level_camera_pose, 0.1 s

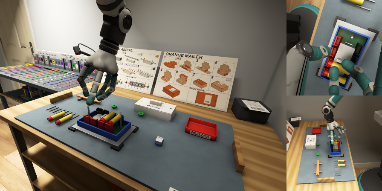R -159 187 440, -31 93 -17, 82 36 45, 28, tips 0 -22 146, 112 -36 130, 13 17 147, -13 17 147, -113 -37 129. Base. Camera 338, 2 38 92, 100 -5 0
R460547360469593483582536545028t500500500i500500500m500500500r500500500l500500500 B500500500

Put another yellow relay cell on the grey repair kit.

R469547357458591497590542507028i501500498l501500500
